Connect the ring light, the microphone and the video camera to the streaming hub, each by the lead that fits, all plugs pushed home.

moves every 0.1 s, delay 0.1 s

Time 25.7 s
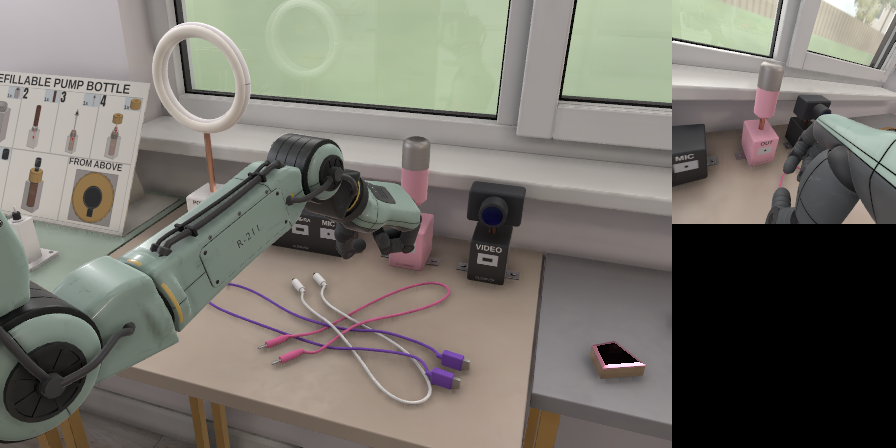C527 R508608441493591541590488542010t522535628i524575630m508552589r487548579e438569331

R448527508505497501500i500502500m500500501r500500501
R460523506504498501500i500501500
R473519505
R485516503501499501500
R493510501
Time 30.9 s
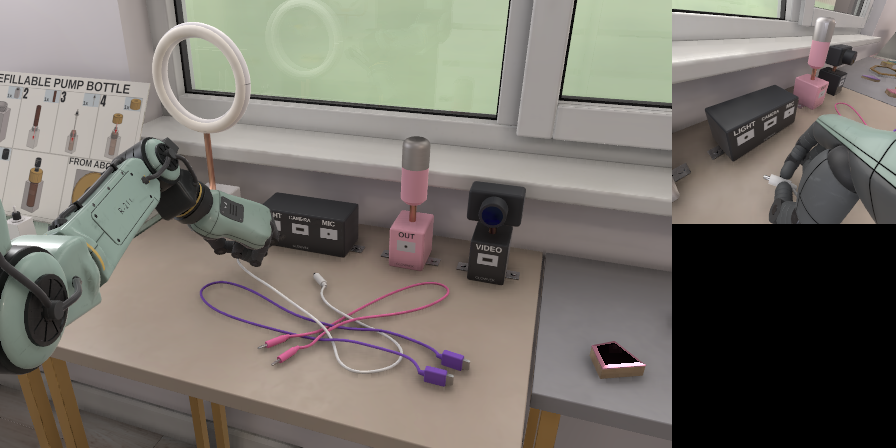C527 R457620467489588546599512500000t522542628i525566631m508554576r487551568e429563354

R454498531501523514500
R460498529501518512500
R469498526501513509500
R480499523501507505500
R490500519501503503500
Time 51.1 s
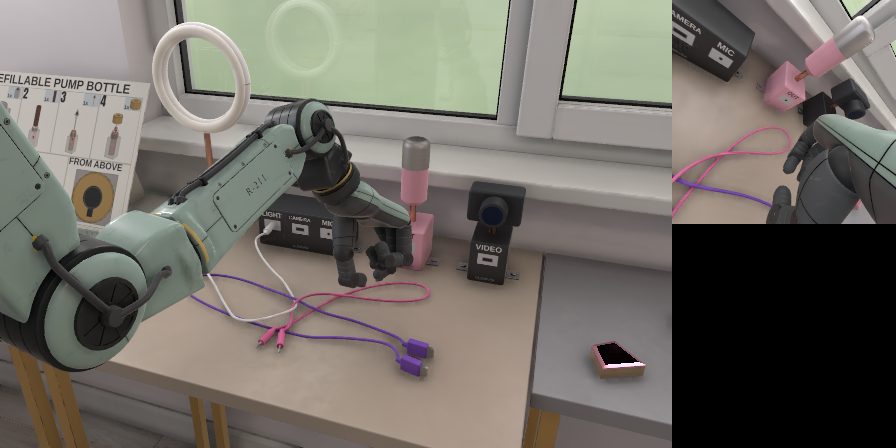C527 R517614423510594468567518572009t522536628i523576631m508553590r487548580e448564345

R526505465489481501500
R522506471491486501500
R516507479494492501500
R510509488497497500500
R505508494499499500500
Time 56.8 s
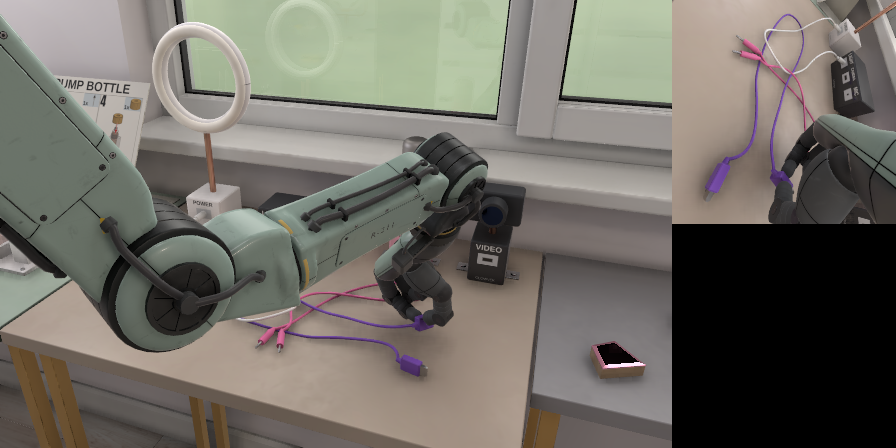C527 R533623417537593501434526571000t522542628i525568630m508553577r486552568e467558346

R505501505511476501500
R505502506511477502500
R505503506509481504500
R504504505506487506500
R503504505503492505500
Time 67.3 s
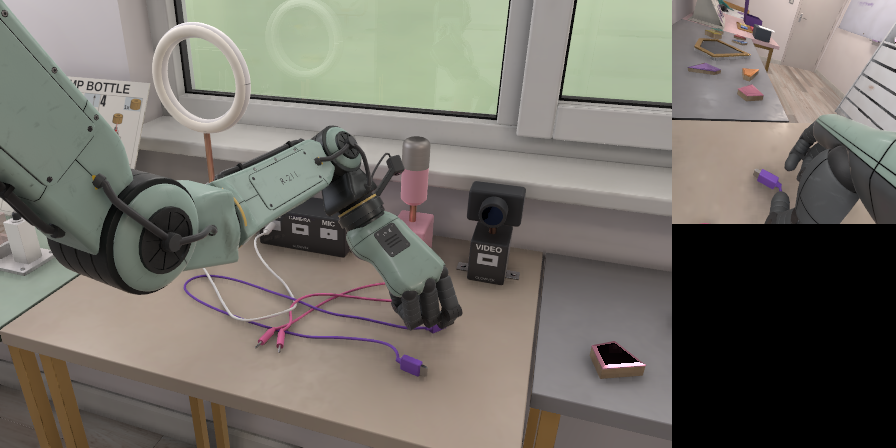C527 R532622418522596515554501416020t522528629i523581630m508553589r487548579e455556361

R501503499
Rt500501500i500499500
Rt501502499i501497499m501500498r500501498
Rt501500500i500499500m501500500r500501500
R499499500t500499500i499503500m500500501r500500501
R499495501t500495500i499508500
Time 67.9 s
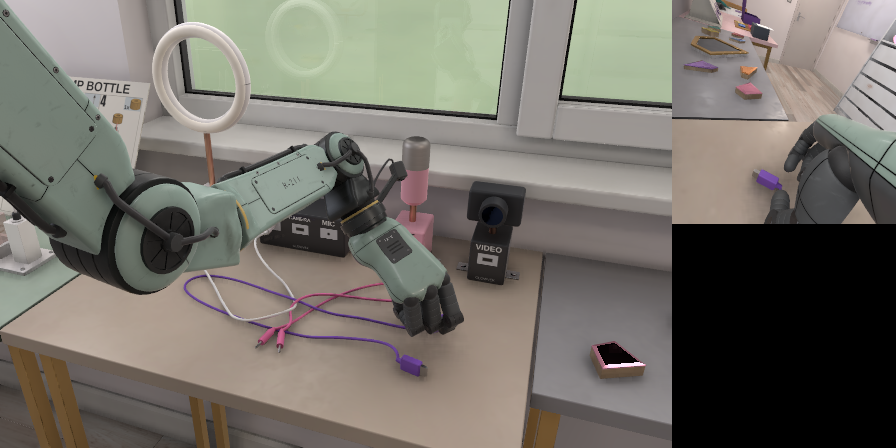C527 R533623418522597514554501416017t523531629i523580630m508552589r486549579e455556361

R499490503t499492501i499510500
R499488505t496490506i498510506
R499489507499501500500t495489512i497510512
R498490509t498489515i498510516
R498491510t501493513i500504512
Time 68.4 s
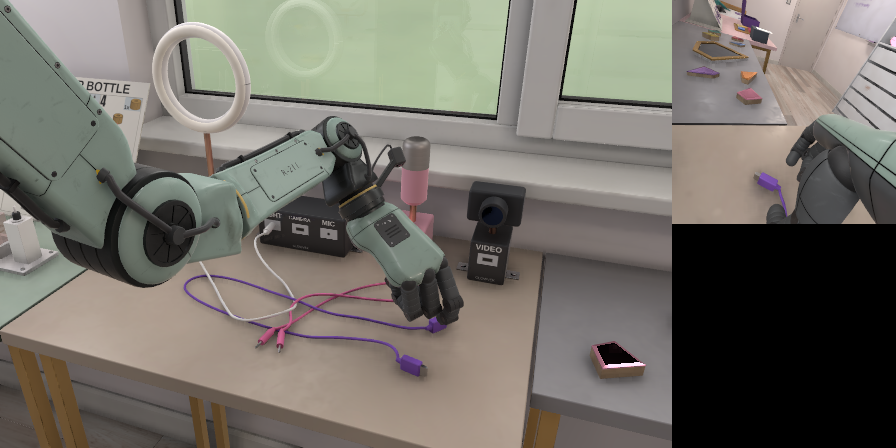C527 R532618421522597513553500415042t518515641i519598644m508552590r486548580e456555364

R498495510t503497507i500501506
R498498510i500501502
R498500510
R498501510t500498500
R498501509t498498500
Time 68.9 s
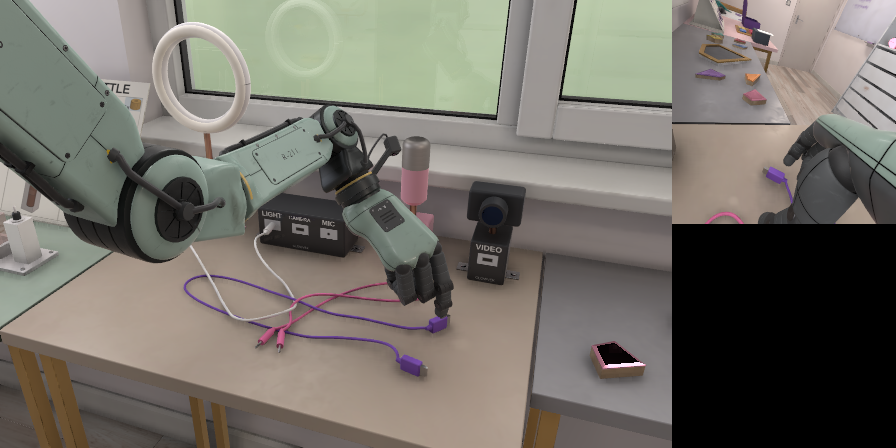C527 R531617426522597513553500415046t521512648i520601650m508552590r486548580e457552368

R498500508500501500500
R499500505t499500500
R499501503
R500504502
R500507501
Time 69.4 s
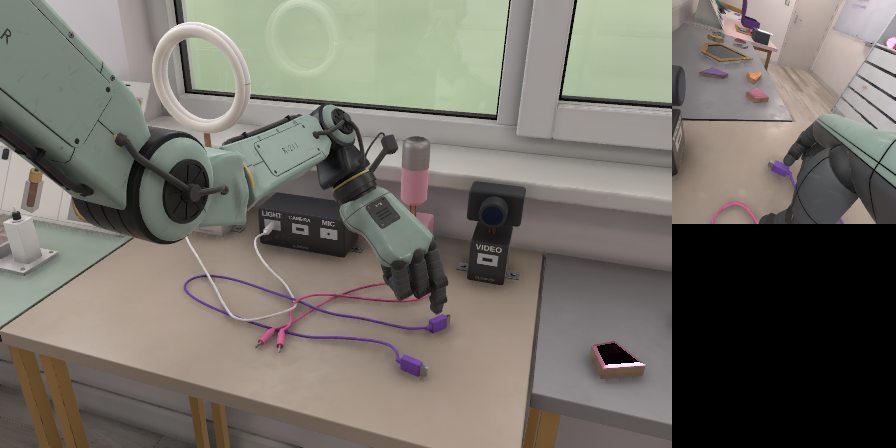C527 R530618429522597513552500415047t519511649i520601650m508552590r486548580e457549371

R500507500
R500506499
R500504499
R500504499
R501504499i500501500
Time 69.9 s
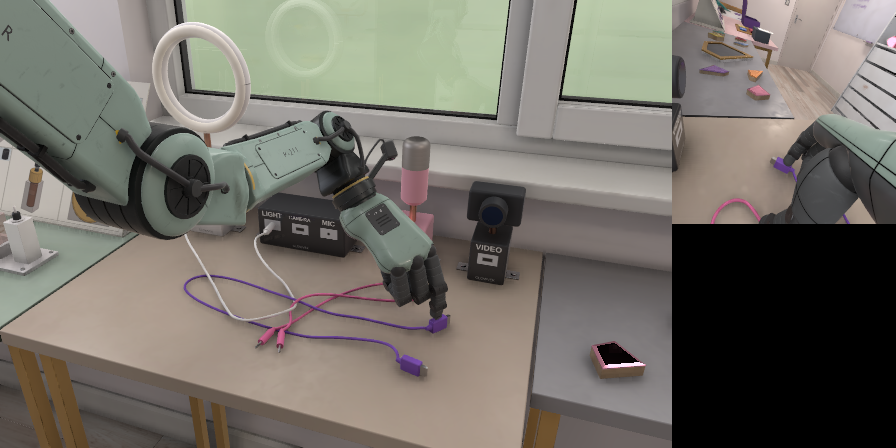C527 R530620429523597513552499415047t519511649i520601650m508552590r486548580e458549372

R501504497
R502504496
R503504495
R503504495
R502504495
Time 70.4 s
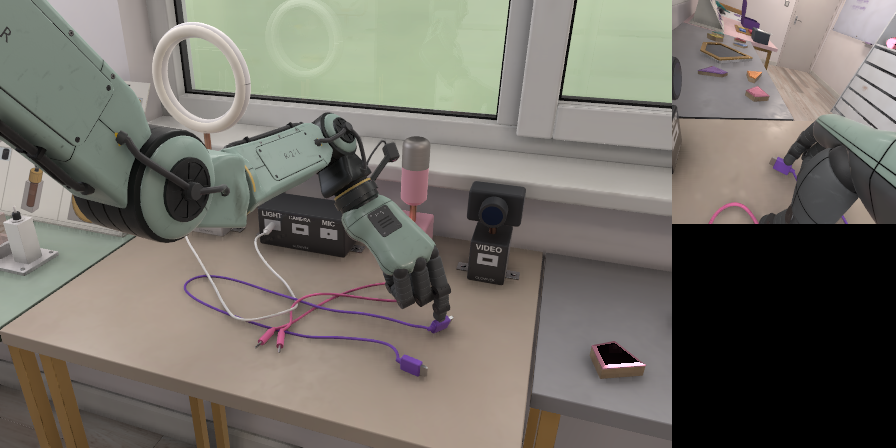C527 R531620427523597512552499415048t519511649i520603650m508552590r486548580e458550371

R501503497
hold
R500502500i499499501
hold
hold
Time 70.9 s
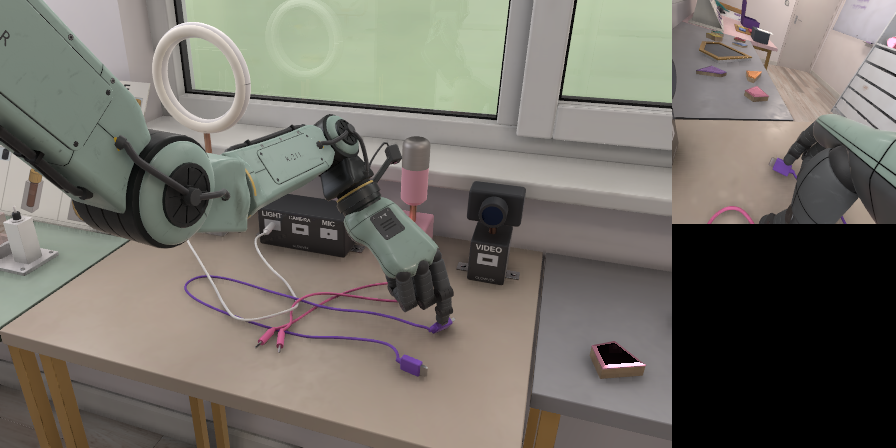C527 R532620427523597513552499415048t519511649i519603650m508552590r486548580e458550370

R501504498
R501505497
R501505497i500498500
R501506497i500496500
R501506498
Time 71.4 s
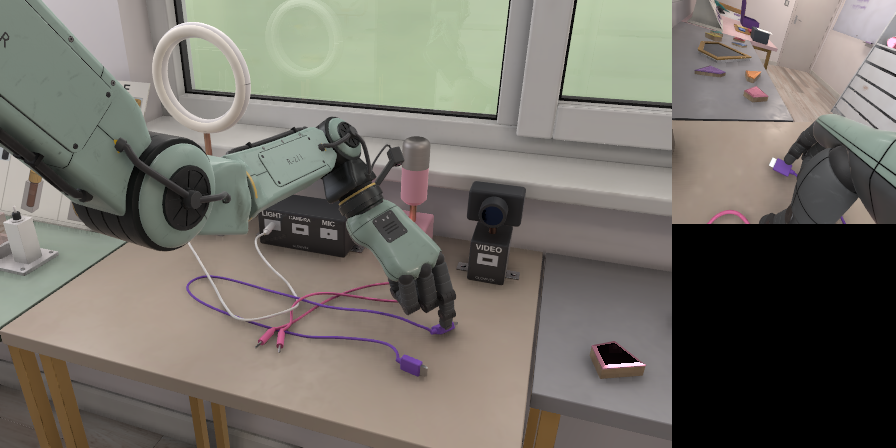C527 R532621425522597513552499415047t519511648i519602650m508552590r486548580e458551369

R501504499
R500503499i500501499
R500503499
hold
hold
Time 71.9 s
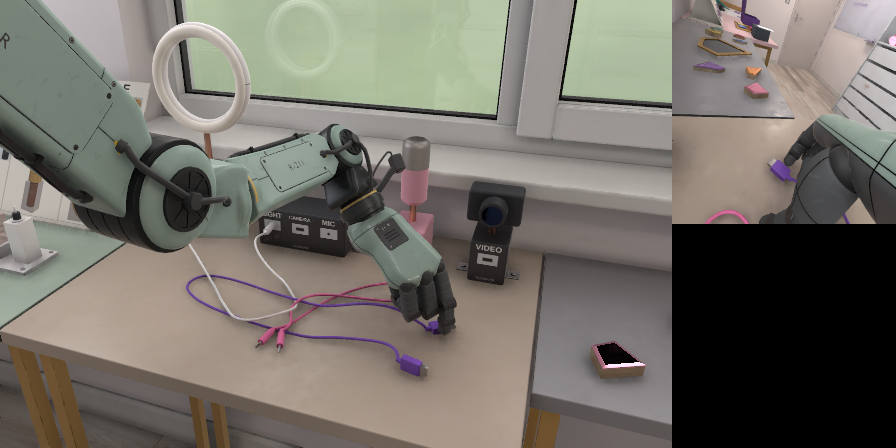C527 R533623425522597513552500415047t519511649i519602649m508552590r486548580e458551369

hold
R500497497501504500500t500502497i500496494
R500495493501508499500t500506490i501492488
R501496492501510499500t502510483i502491484
R501498493500510499500t502509484i502492488
R501499494500509499500t502508490i502492493
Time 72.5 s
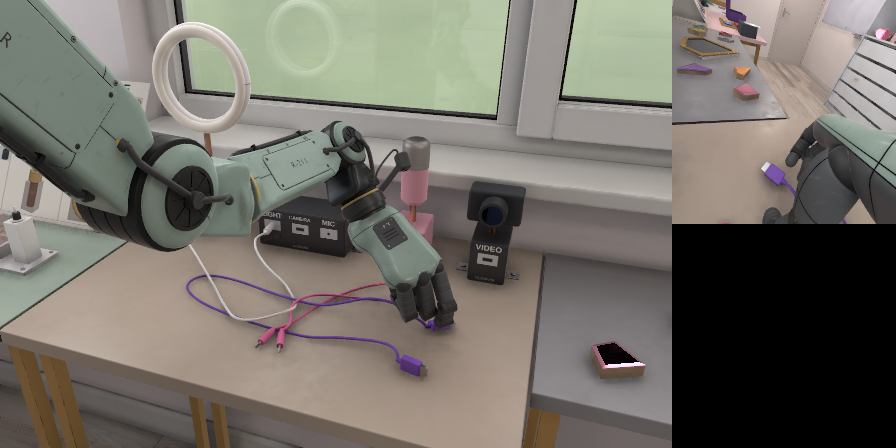C527 R533622422525596512541500409032t521520635i521591634m508552590r486548580e460550370

R501500495500508499500t501509497i502491498
R500502495500507500500t500501499i500500499
R500503495501506500500t500502499i500500499m500500498r500500498
R500503496501505499500t500497500i500497500m501500500r501500500
R500503497500504499500t500501500m500500501r500500501
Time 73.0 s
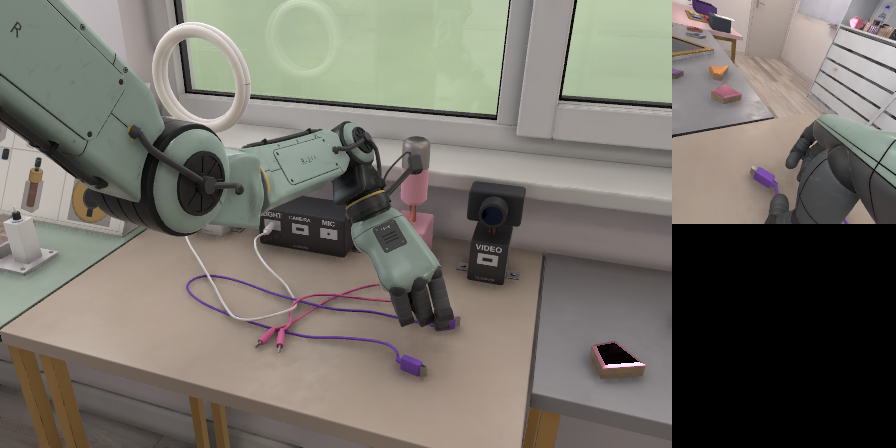C527 R533623419527596509529501404022t522527628i523585630m508553589r487548579e461548372

R500503499t500504500m500500501r500500501
R500504499500501500500
R500503499500501500500t501500500i500499500
Rt500501499i500497499m500500498r500500498
Rt500501500i500501500m500500499r499500500
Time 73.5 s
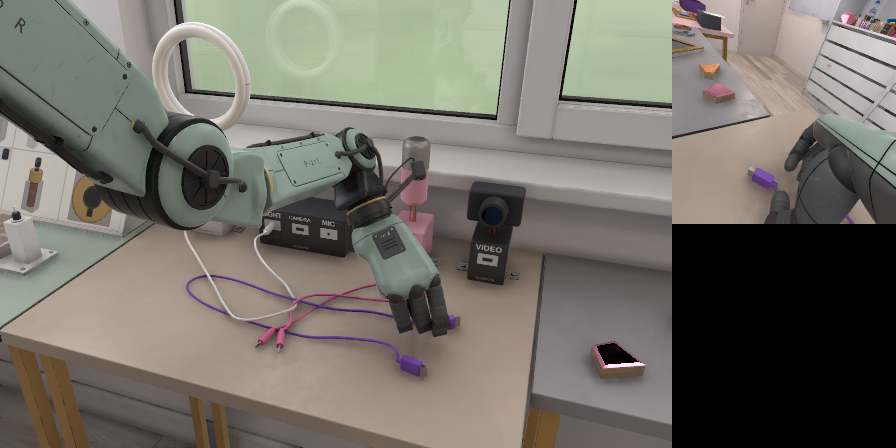C527 R533624419529596508525500403018t523530628i523580630m508552590r487548580e462547373

Rt500501500i500499500r499500500
R502500500501500499500m500500501r500500501
R511504503506503494500t500504500i501497500
R518509505511505488500i500497500
R514509504508503491500t500504500
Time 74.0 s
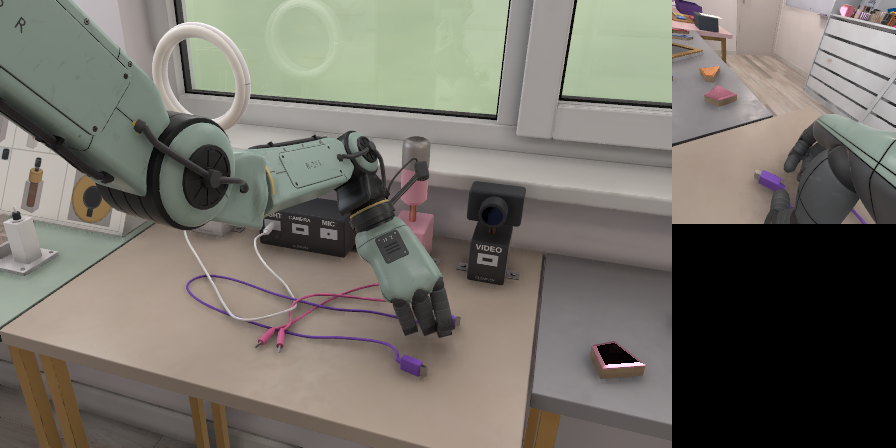C527 R538626420538592514522507403012t523534628i524578630m508552589r486548580e463547372

R505507501504501496500t500501500m500500499r500500499
R501504500t500499500m500500501r501500500
R500503499m500500501r501500500
R500501500t500502499i500497499m500500499r500500499
Rt500501500i500500501m500501500r499500500
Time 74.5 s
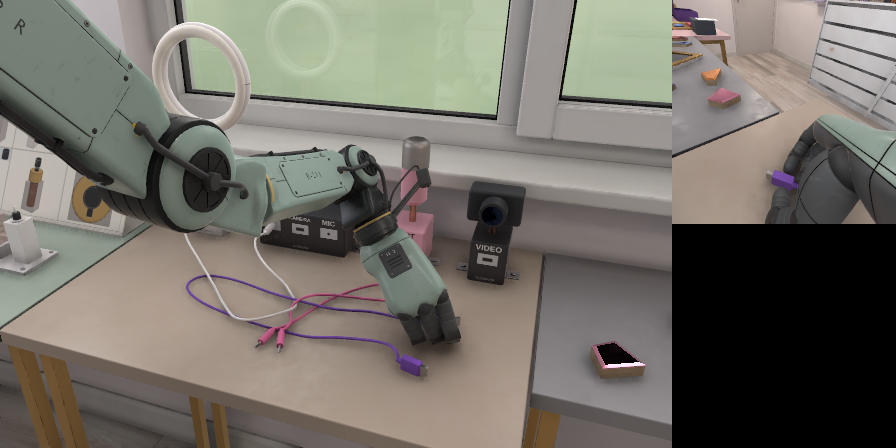C527 R540628421541590517521509403010t523535628i524575630m508552589r487548579e463547372

Rt500501500i500499500m500501500
R500500500t500500501i500501501m500500501r500500501
Rt499501501i500498500
Rt500504500i501495500
Rt500505500
Ri500495500
Ri500495500
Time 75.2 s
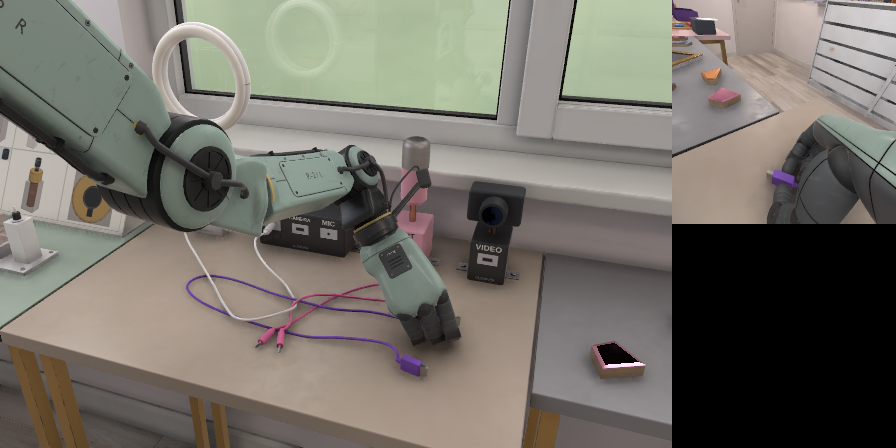C527 R540628421541590517521509403003t522540629i524571631m508552590r487548580e463547372

Rt500502500i501495500
Rt500499500i500499500
Rt500501499i500498499m500500499r500500499
R500501500t500503498i500497498m500499496r500500496
R500502500
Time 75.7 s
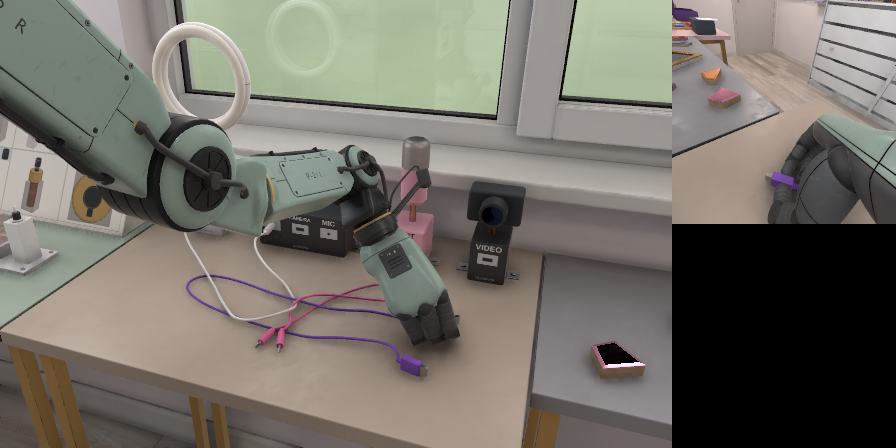C527 R540629421541590517521509403000t522540628i524568631m508552588r487548578e463547372

R500502500t500504498i501496498m500500496r500500496
Rt500504499m500500496r500500497
Rm500500496r500500497
Rm500500496r500500497
hold
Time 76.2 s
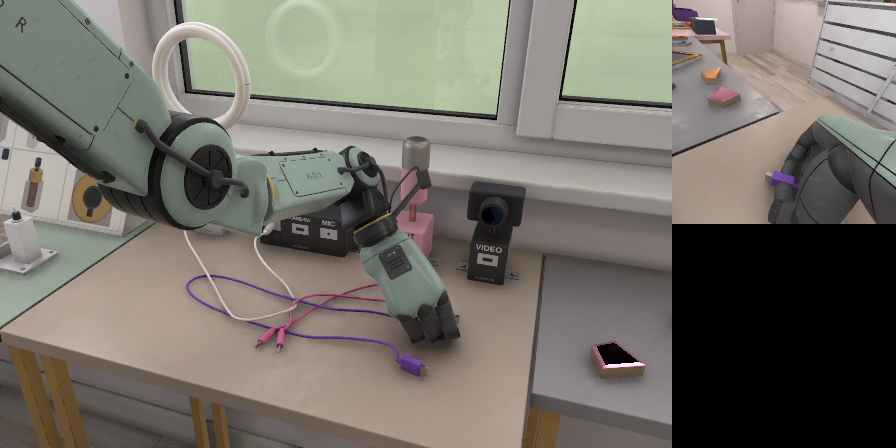C527 R540629421541590517521509403000t523541628i525567630m508552581r487548573e463547372

Rt500503499m500501497r500501498
hold
R500500500m500501498r500501498
R500496500500499500500t500504499i500495498m500501498r500501498
R499492500500498500500
R498491499499493500500i501495498r500501498
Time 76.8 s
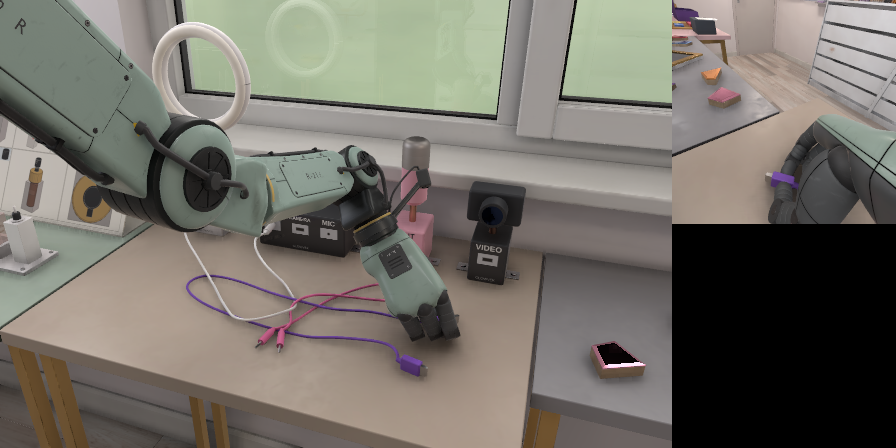C527 R540628421541590518522509403000t522541628i525567631m508554577r487550569e462548371

R498494499499486499500
R497497499499480499500
R496497499499475498500
R496498498499473498500
R496499498500472498500
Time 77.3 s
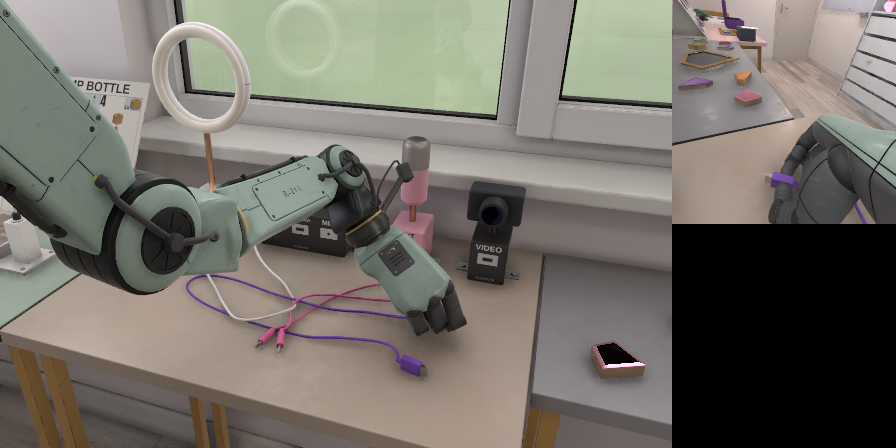C527 R538625421534590528554506416000t522541628i525567631m508554577r487551568e452560355

R496499499500472497500
R496500499500472497500
R496501499501473498500
R497501499501473498500
R497502499501473498500
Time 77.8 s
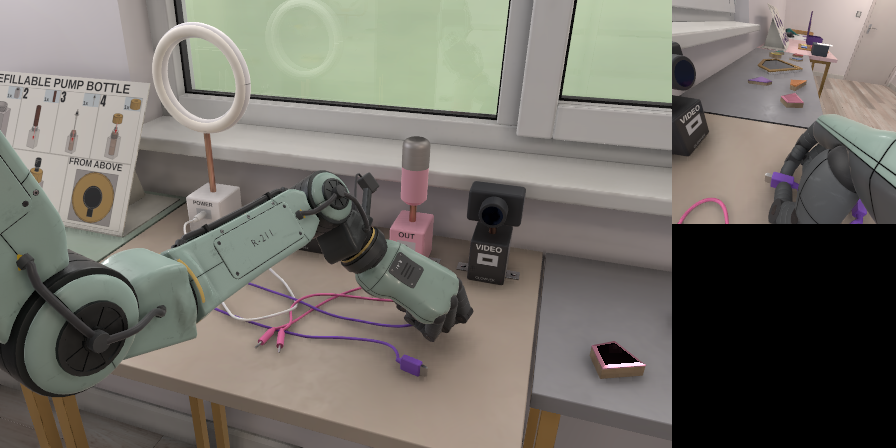C527 R535625421517589542589504455000t522541628i525567631m508554577r487551568e444567337

R497502499501474498500
R497502499501478498500
R498503500501483498500
R499504501501489499500
R499506500501494500500
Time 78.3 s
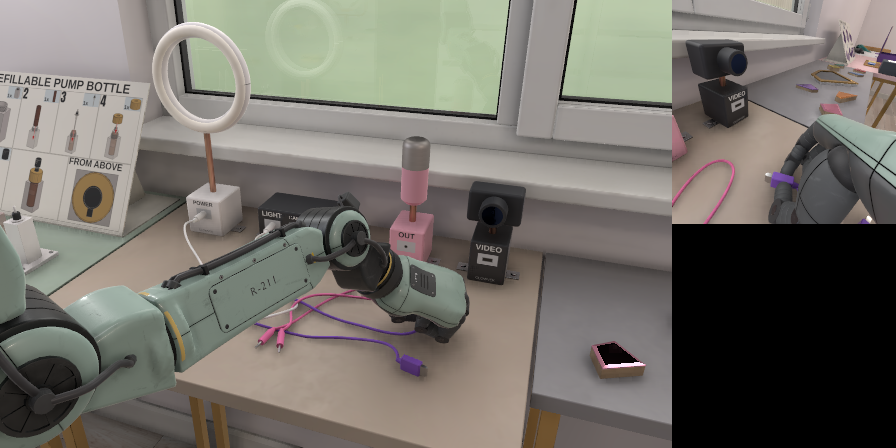C527 R533626421502589546600500494000t522541628i525567631m508554577r487551568e442568330

R499507499501497500500
R499508499
hold
R500502500
hold
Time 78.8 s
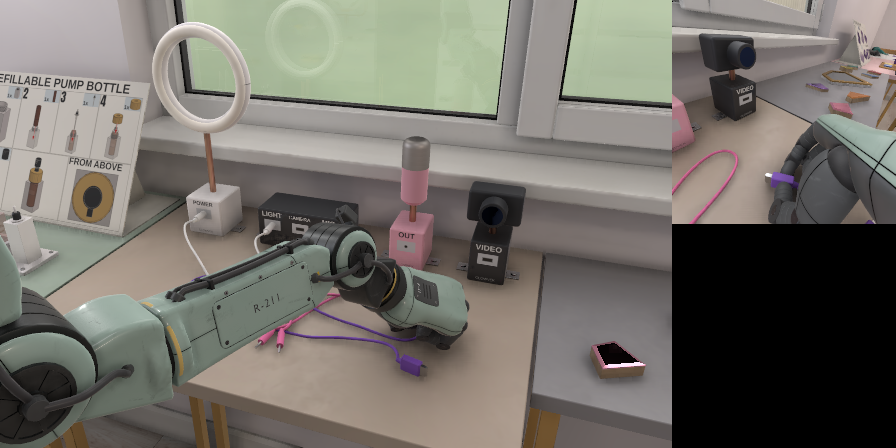C527 R532629421501588547600500499000t522541628i525567631m508554577r487551568e441569330

hold
Rt501503499i501496498m500500499r500501500
Rt500501500i500499499
Rt500499500i500501500m500500501r500499500
Rm500500501r500499500
Rt500499500i500501500
Rt500499500i500501500
Rt500497500i500503500
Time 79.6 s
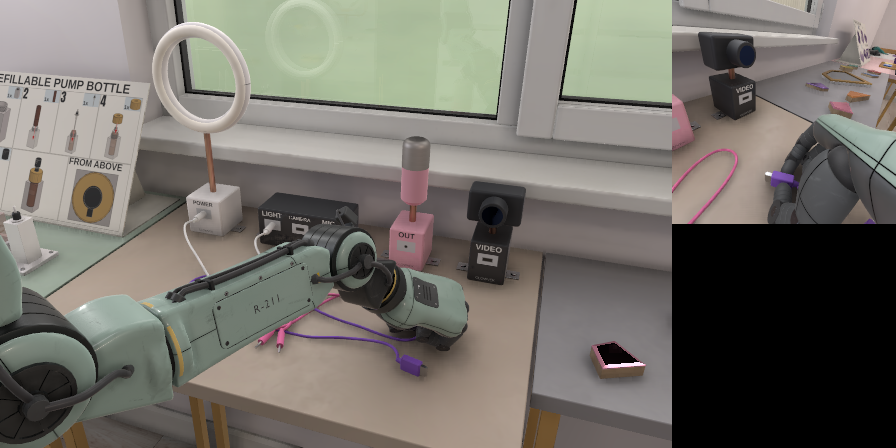C527 R532629421500588547600500498003t523540628i525569631m508554577r487551568e441569330

Rt500493500i499508500m500499503r500499503
Rt500491502i498511500m500499507r500499506
Rt500490502i498511500m500499509r500498507
Rt499490502i498511500m500500507r500499507
Rt497490503i499510500m500500505r500499506
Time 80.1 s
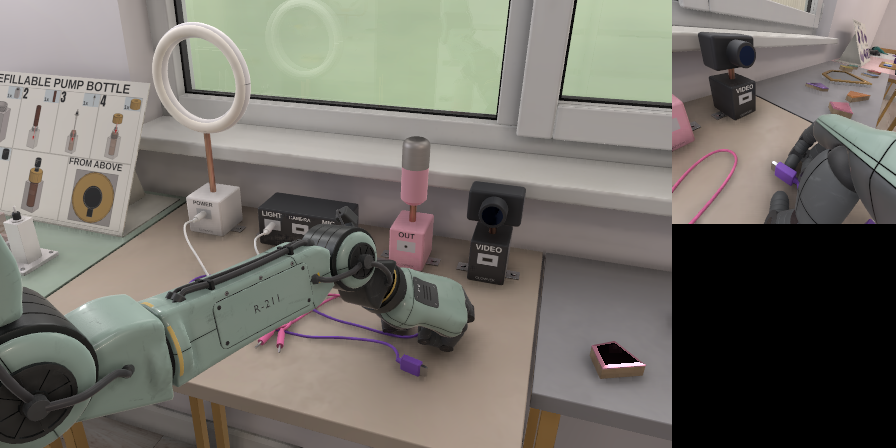C527 R532629421500588547600500498022t522527630i523583631m508552586r487548575e442569330

Rt499485510i498510506r500500504
Rt498481515i497510511
Rt496482516i498510516m500500501
Rt495483511i500504512
Rt493487505
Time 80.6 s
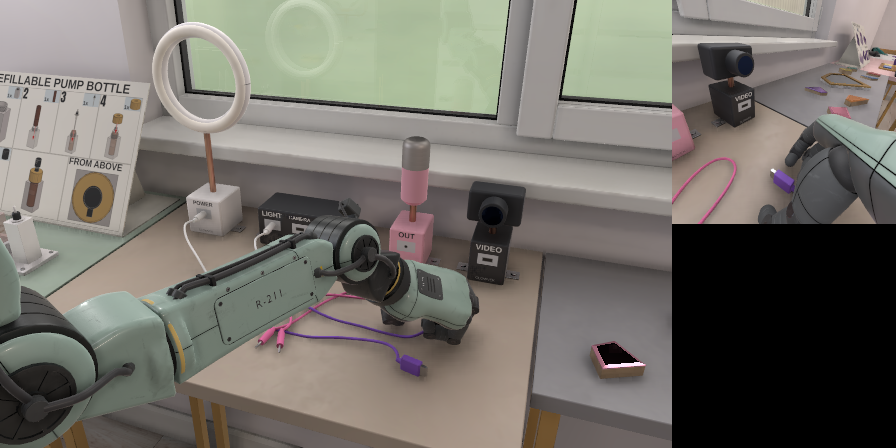C527 R533625421501587549600500498041t525515648i520597648m508552589r487548579e442568330

Rt495490500i500506503
Rt493490499i499503501
Rt494496500i499499501m500500497r500500498
Rt494503500i499498500m500499496r500500496
R496517500t494501499i499499500m500500496
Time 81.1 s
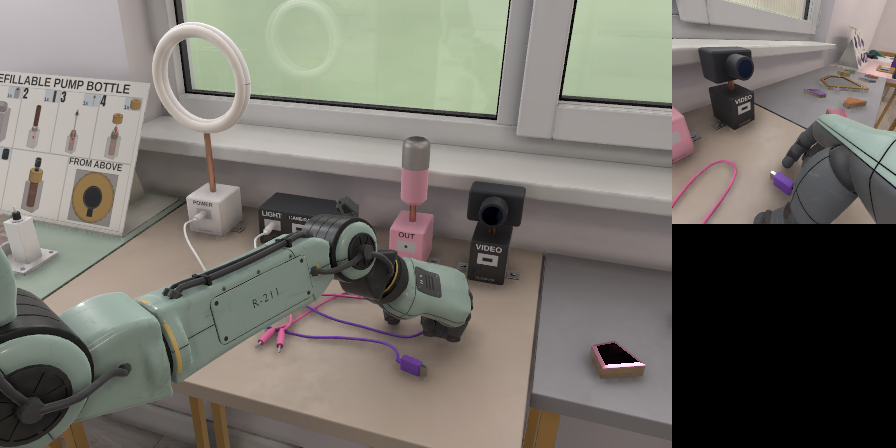C527 R533625421502587549600499498045t525510650i520596650m508552587r487549577e441569330

R496516500t494499499i499501500m500500496r500500496
R496513500t494498500i499501500r500501497
R497509500498500503500t494497500i499502500r500501499
R498503499497501503500m500500501r500500501
R498497498496503502500t495496500m500500502r500500502
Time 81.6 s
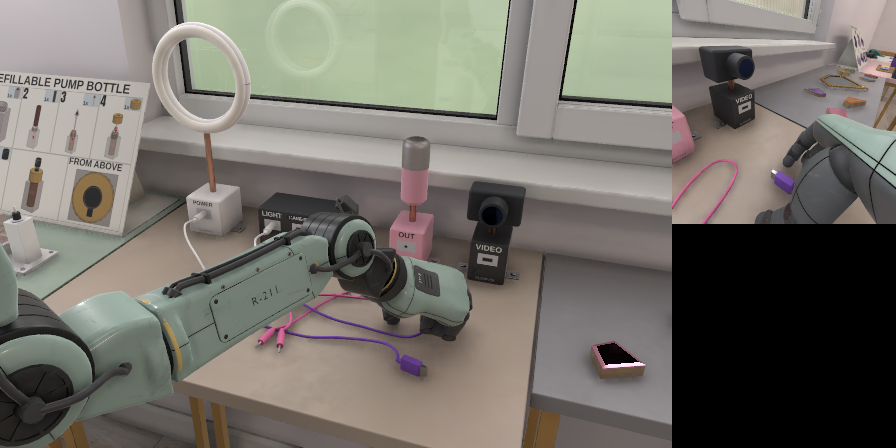C527 R533625421502588547600500497047t523510649i520599650m508552583r487549574e441569330

R499491497496505501500t497497500m500500503r500500502
R500486497496506501500t499502500i500502500m500500505r500499505
R500486497495507501500
R501489497494508501500
R501492497494509502500
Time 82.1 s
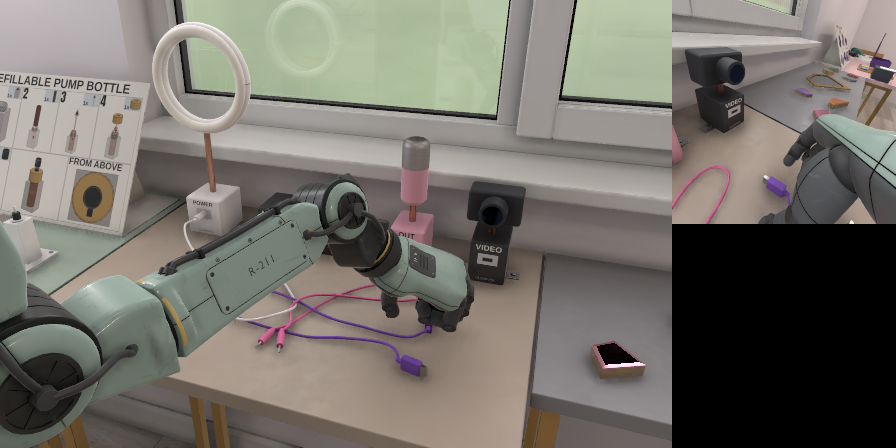C527 R533619418505592539599501484048t519510649i519601650m508552589r487548579e442568333

R501493497494509502500m500500501
R501495496494509501500
R501496496494508501500
R501497497495506501500
R500499498496505501500
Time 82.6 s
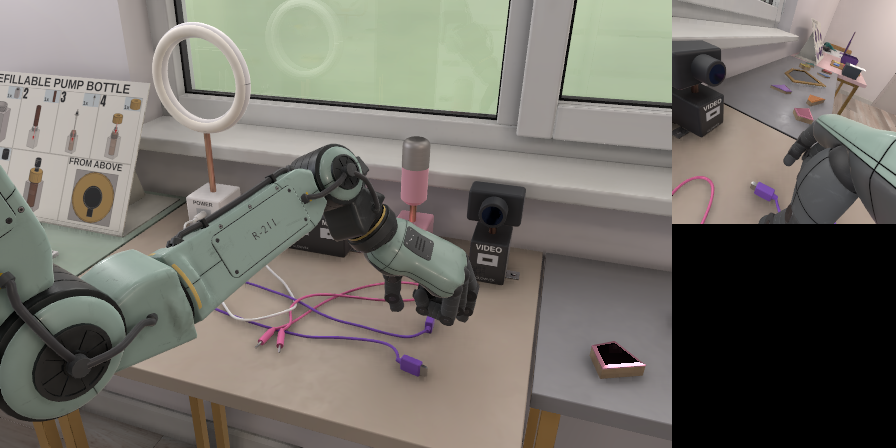C527 R533616416508596528595501469047t519510649i519601650m508552590r487548579e445567338

R500499499497504500500
R500500499498503500500
R500500499498502501500
hold
R500500500500500500500
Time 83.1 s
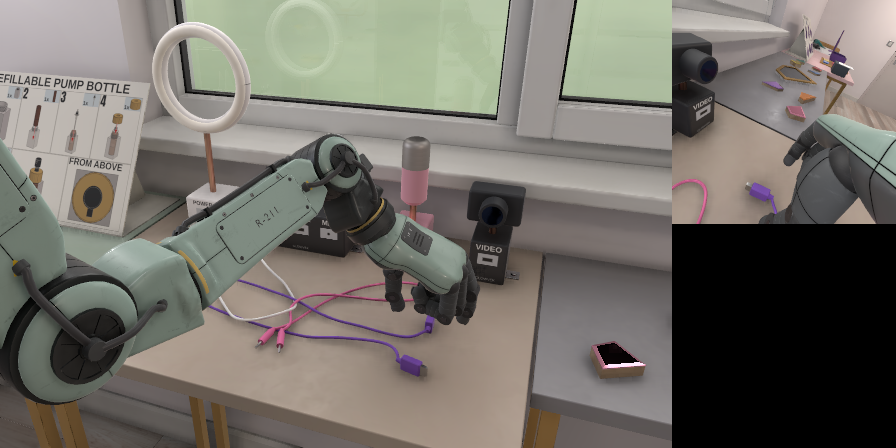C527 R533616415509597524593500464047t519510649i519601650m508552590r487548579e446566340

hold
R501500500
R509501500500499500500
R517502500500498500500
R521503501500498500500
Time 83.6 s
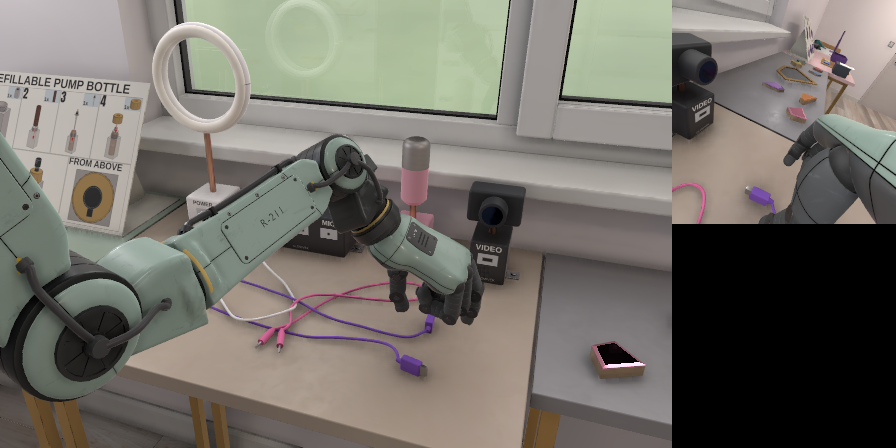C527 R537616415509597524594500466047t519510649i519601650m508552590r487548579e448565341

R522502501500498500500
R518501500500498500500
R512501500501498499500
R506504500
R502507500
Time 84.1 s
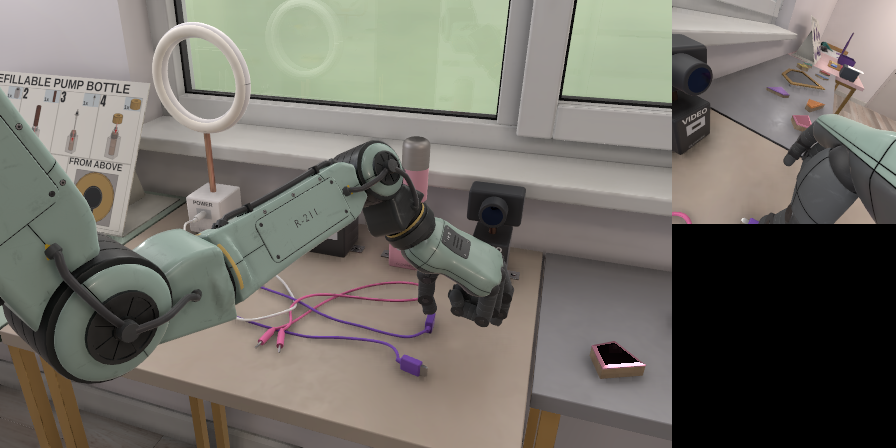C527 R545618416508597525595500469047t519510649i519601650m508552590r487548579e453564343

R500507500
R500506500
R499506500
R497506500
R496505501
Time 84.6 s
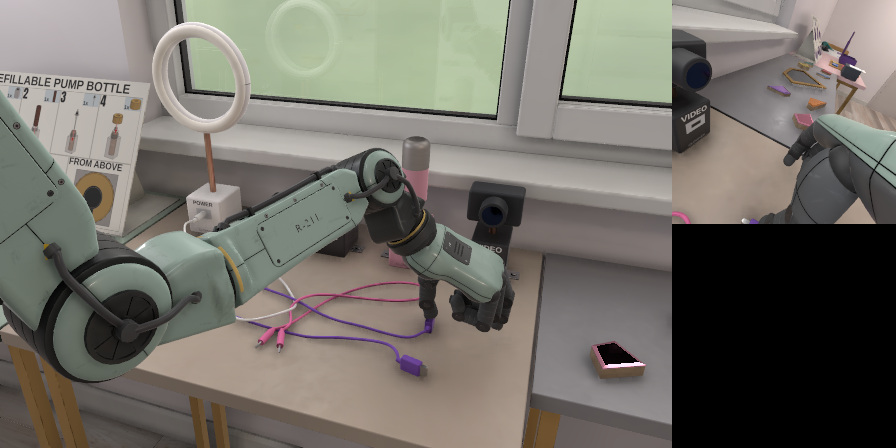C527 R545619416508596526595501469047t520511649i519601650m508552590r487548579e453564343

R495505502
R494505502
R494505502t500501500
R495505502
R495505501
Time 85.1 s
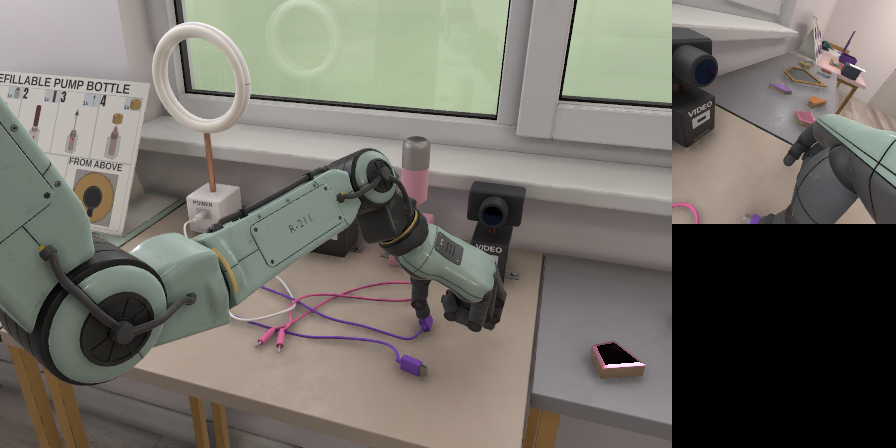C527 R543620417508596526595501469048t519510649i519601650m508552590r487548579e451564343

R495506500t500502500
R496506500
R497507500
R499508500
hold
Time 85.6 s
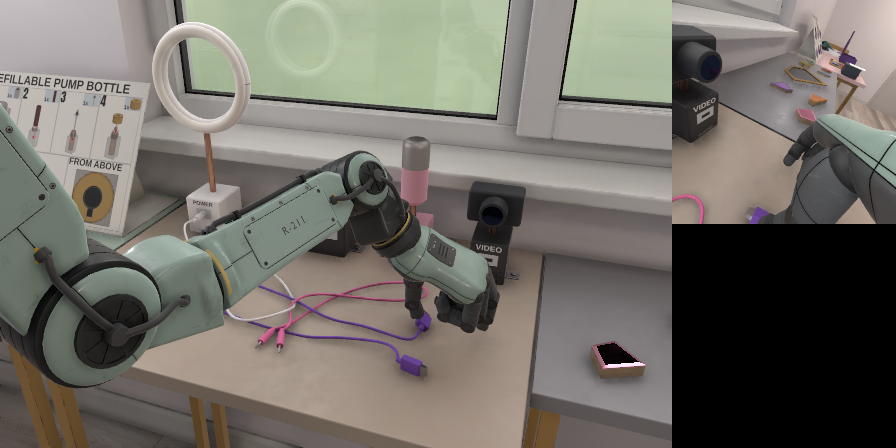C527 R541621417508596526595501469049t520509648i519601650m508552590r487548579e451564343

R500506500t499504500
hold
Rt499500500
Rt500499500
hold
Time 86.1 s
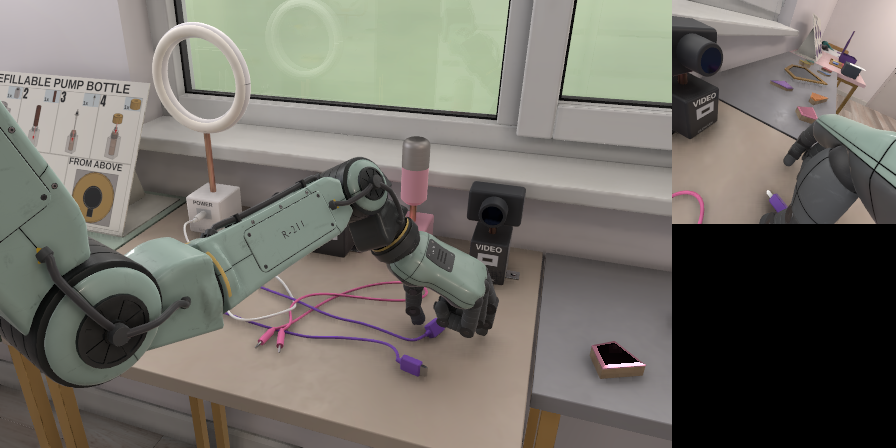C527 R541623417508596525595500469046t519512649i519601650m508552590r487548579e450564343

hold
R501496499500502500500t500499500
R501491497500504500500
R502489494500508500500
R502490491499512501500
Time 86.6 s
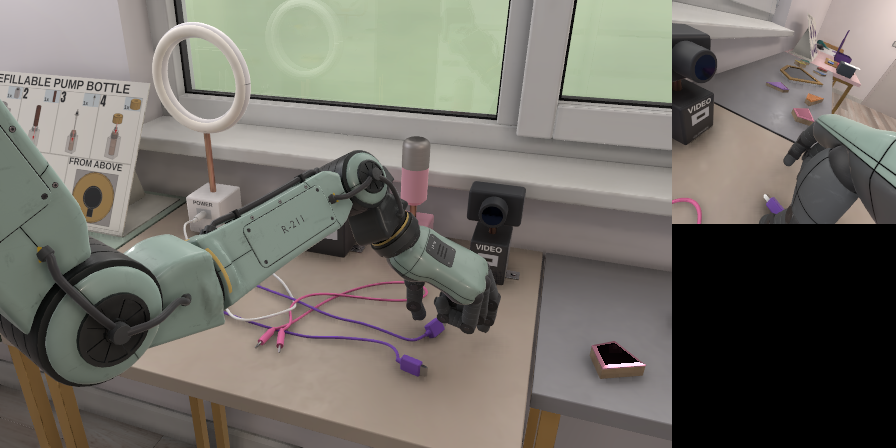C527 R541620416510596525593500462047t519511649i519601650m508552590r487548579e451564343

R503493489499516501500
R504496488500518500500
R503499489500517500500
R502501490499515500500
R502501493499510500500
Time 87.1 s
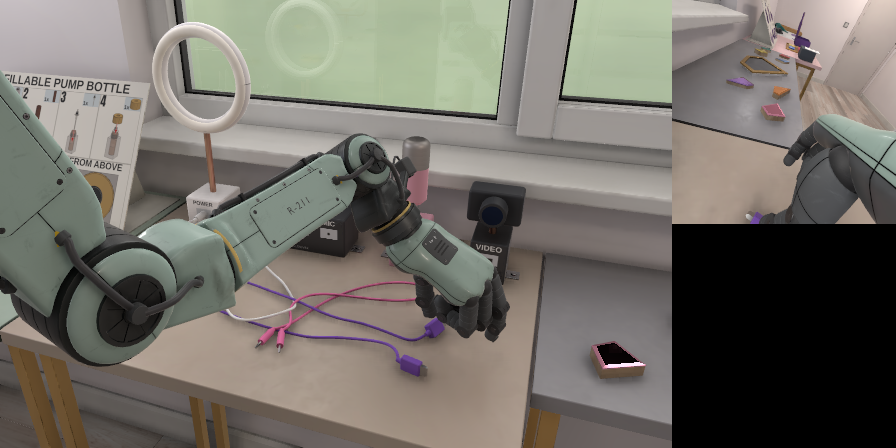C527 R543618410517597520577500436047t519511649i519601650m508552590r487548579e453562348

R501502496499506501500
R500504498
R500506500500501500500
R500505501
R499505501
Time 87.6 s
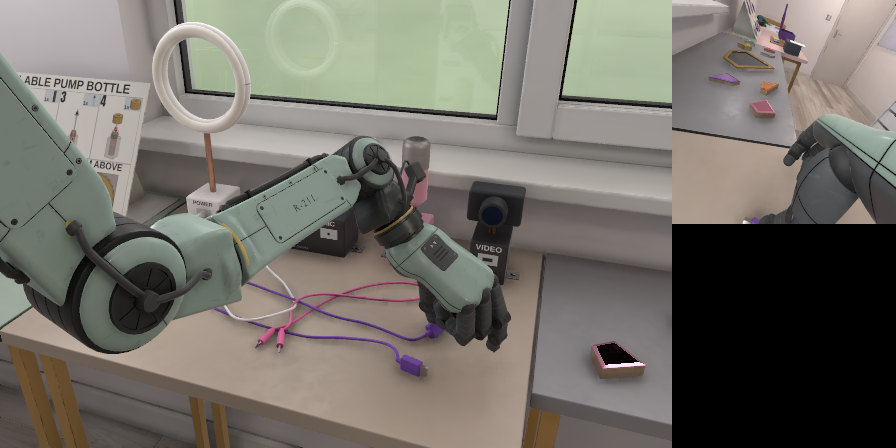C527 R543619409517597519573500432048t519509648i519601650m508552590r487548579e454561349

R498505501
R498505502
R498506502t500503500
R498506502
R498506501t501505501
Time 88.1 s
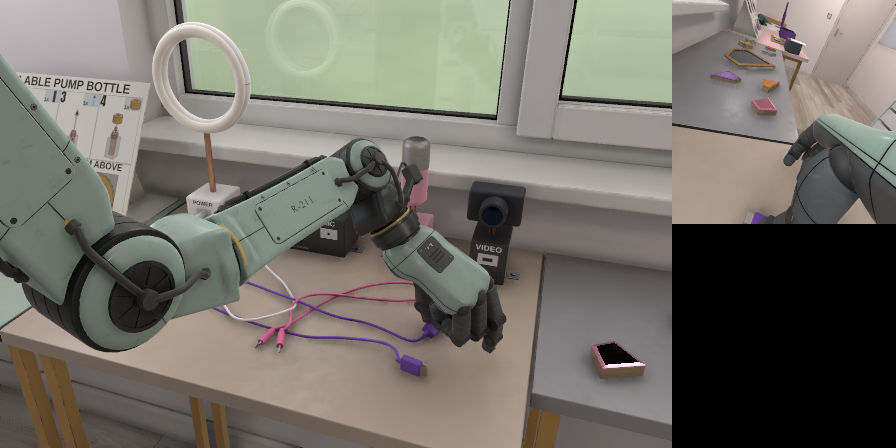C527 R542622410517597519573501432048t519510648i519601650m508552590r487548579e454561349

R499503502
R499503501
R499503501t500501500
hold
R500503500
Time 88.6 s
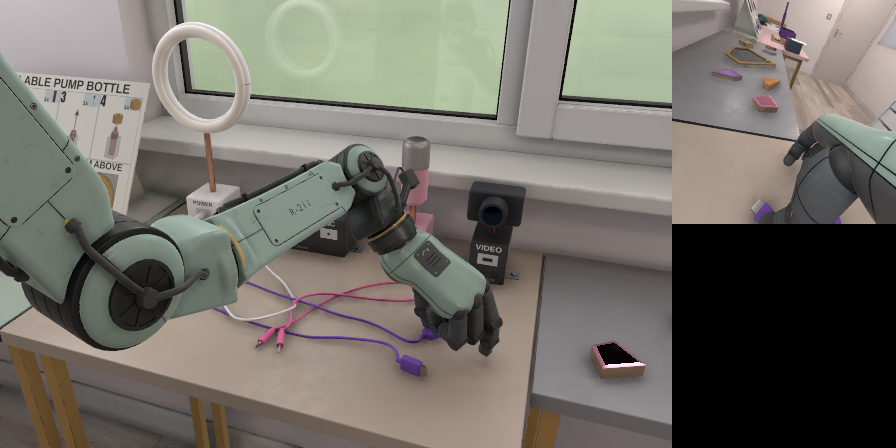C527 R542622410517597519573500432045t520513649i519601650m508552590r487548579e454561350

Rt500499500
hold
Rt499498500
hold
hold
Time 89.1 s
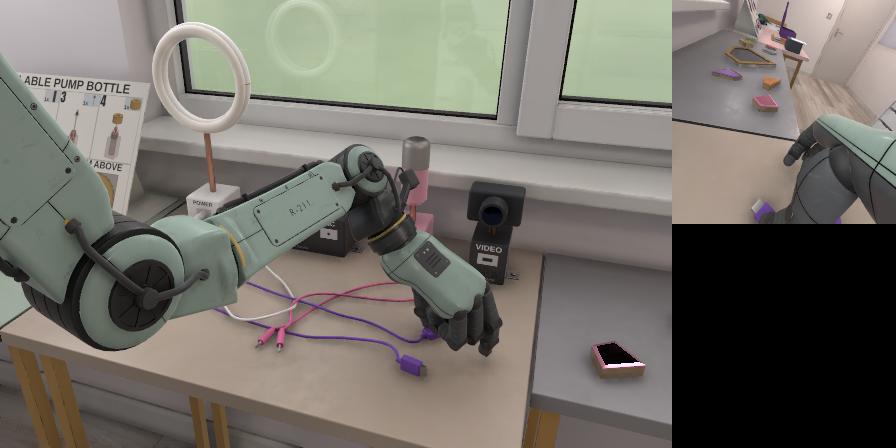C527 R542623410517597519573501432046t520512649i519601650m508552590r487548579e454561350

Rt499498499
hold
hold
Rt499498500
hold
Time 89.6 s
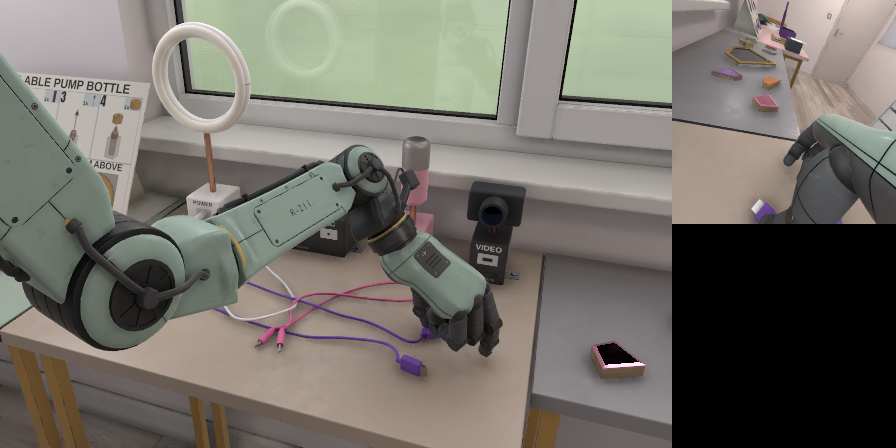C527 R542623410517597519573501432047t520511648i519601650m508552590r487548579e454561350

Rt499499501
hold
hold
hold
hold
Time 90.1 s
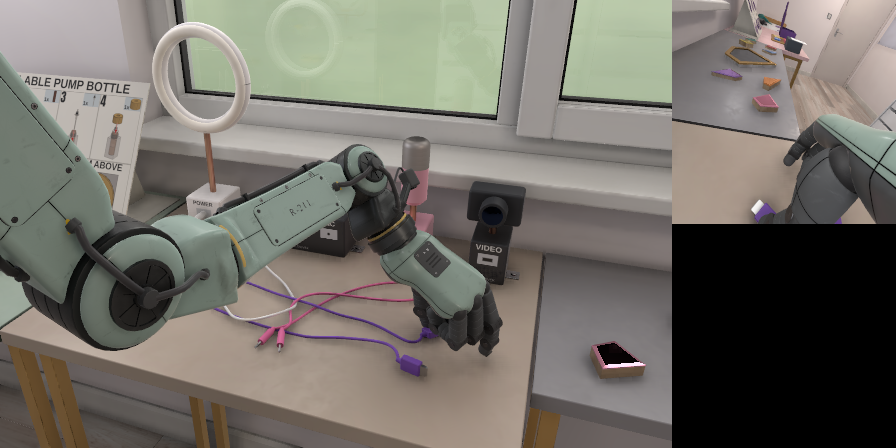C527 R542623410517597519573501432047t520510649i519601650m508552590r487548579e454561350

hold
Rt500499500
R500501500t500501498i500497495
R500498500t500506491i501494489
R500494500t501510483i502492484
